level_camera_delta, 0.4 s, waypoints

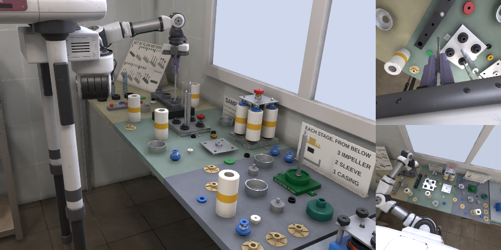R -44 340 1564, 0 100 0, 98 0 -19, 7. Base. Camera 588, 1 36 93, 100 -4 0

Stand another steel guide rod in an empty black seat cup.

R600508414500500500499 B500500500
